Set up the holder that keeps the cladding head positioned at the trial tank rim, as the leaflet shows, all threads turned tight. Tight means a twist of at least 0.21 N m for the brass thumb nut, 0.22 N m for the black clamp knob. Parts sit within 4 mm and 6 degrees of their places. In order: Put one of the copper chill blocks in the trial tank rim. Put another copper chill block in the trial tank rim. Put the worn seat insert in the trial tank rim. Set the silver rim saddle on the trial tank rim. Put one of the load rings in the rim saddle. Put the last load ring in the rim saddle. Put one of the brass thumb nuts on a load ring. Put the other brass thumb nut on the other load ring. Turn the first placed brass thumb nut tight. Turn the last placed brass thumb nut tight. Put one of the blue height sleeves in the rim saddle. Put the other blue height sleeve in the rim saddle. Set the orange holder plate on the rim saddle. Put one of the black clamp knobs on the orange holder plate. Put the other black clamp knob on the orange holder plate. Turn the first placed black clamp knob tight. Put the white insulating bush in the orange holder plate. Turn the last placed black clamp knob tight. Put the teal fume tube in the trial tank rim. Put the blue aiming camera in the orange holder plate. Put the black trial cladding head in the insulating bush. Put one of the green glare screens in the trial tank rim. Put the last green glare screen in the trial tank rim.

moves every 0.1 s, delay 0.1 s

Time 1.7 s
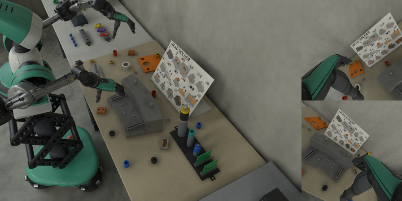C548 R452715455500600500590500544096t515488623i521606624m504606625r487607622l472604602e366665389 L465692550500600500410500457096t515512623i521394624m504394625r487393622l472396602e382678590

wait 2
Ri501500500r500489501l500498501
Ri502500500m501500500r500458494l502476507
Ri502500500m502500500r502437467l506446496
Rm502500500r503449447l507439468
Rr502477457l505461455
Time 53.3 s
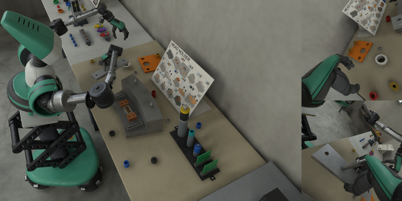C548 R442749546513598511435500576049t516516624i520580625m504580625r487577621l472585610e446702441 L450750629500600500402500518053t515487625i524419626m507419626r490460566l479461559e347728629

R523489478500525500500e488490472
R524489478500526500500e487491472
R524490478499526500500e487492475
R525489478499526500500e487492477
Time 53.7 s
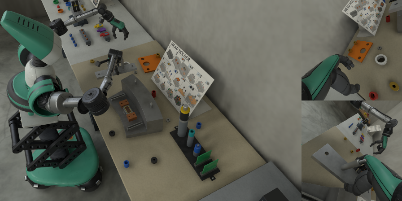C548 R451745537516599506466500594049t516516625i520580625m504580625r487577621l472585610e441699430 L450750629500600500402500518053t515487625i524419626m507419626r490460566l479461559e347728629

R524490478499526500500e487493479
R524489478500526499500e487494480
R524490479500526499500
R524489479500526500500e493502487
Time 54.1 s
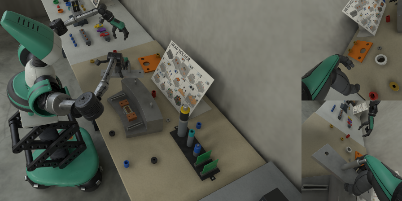C548 R462743528517599500502500600049t516516625i521580625m504580625r487577621l472585610e436697422 L450750629500600500402500518053t515487625i524419626m507419626r490460566l479461559e347728628

R524490479499526500500t499536489r501497500l500499500e496505489
R525490478499526500500e498509490
R525490478499526499500e497504493
R525491478499526499500
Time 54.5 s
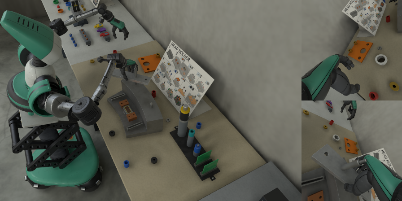C548 R472740519515599493538500593049t515516624i521580625m504580625r488578621l472584610e434700418 L450750629500600500402500518053t515487625i524419626m507419626r490460566l479461559e347728629

R525490479499526499500
R525491478499526500500e500503497
R524494478499526500500e502504500
R524498479499525500500e501500501
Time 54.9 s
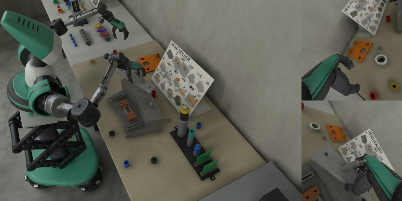C548 R482738509512599488569501573049t515516624i521580625m504580625r488578621l472584610e434700416 L450749629500600500402500518053t515487625i524419626m507419626r490460566l479461559e347728629

R523502481499524499500e500496502
R519506484499521499500
R513510488499516499500
R507513492499510500500
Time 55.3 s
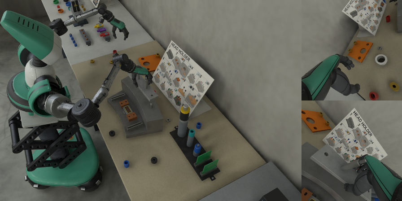C548 R490741502508599485587500550049t515516624i521580625m504580625r488578621l472584610e435700417 L450750629500600500402500518053t515487625i524419626m507419626r490460566l479461559e347728628

R503513496499505500500
R501509498
hold
hold
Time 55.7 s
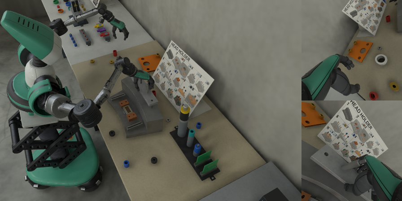C548 R491746501507598484589501545049t515516624i521580625m504580625r488578621l472584610e435701417 L450750629500600500402500518053t515487625i524419626m507419626r490460566l479461559e347728628

hold
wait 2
R497497502500500498500
R496498503499500497500
R495499503499500497500
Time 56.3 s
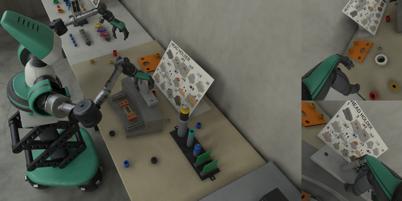C548 R491746502509598484589500546049t515516624i521580625m504580625r488578621l472584610e435701418 L450750629500600500402500518053t515487625i524419626m507419626r490460566l479461559e347728628

R496499502499500498500
R497500501
R499500500
R499501500
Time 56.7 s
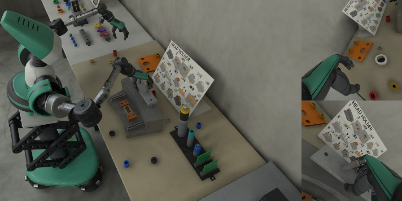C548 R490747502511598483589498546049t515516624i521580625m504580625r488578621l472584610e435701418 L450750629500600500402500518053t515487625i524419626m507419626r490460566l479461559e347728628

R499501500
R499501500
R499502500
hold
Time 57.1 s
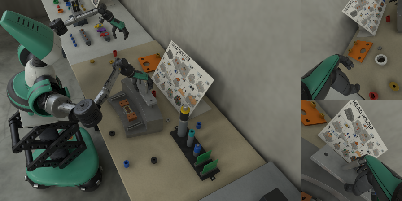C548 R490748502511598483589498546049t515516624i521580625m504580625r488578621l472584610e436702418 L450749629500600500402500518053t515487625i524419626m507419626r490460566l479461559e347728628

hold
R499498500
R499493500
R499488500t501536489m501487497r500497501
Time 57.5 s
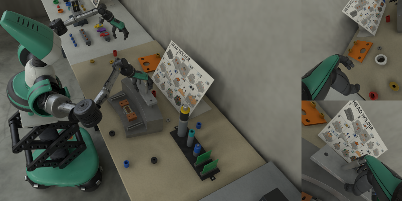C548 R490748502511598482589499546049t514516624i521580625m504580625r488578621l472584610e436702418 L450750629500600500402500518053t515487625i524419626m507419626r490460566l479461559e347728628

R500484500
R499486500e498495500
Re498495500
hold
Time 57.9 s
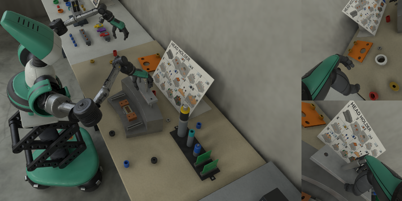C548 R490744502511598483589498546049t514516624i521580625m504580625r487578622l472584610e435700418 L450750629500600500402500518053t515487625i524419626m507419626r490460566l479461559e347728629

Rr500496500
hold
R499497500
R499500500500500499500
R499501499
R499502499500501499500
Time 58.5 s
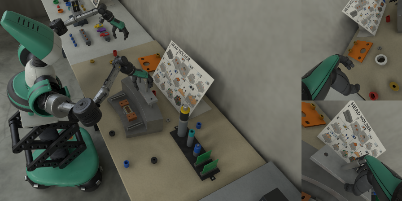C548 R490745502511598483589498546049t514516624i521580625m504580625r487578622l472584610e435701418 L450750629500600500402500518053t515487625i524419626m507419626r490460566l479461559e347728628

R499501499
R499502500t502536489
R499501500
R499501500
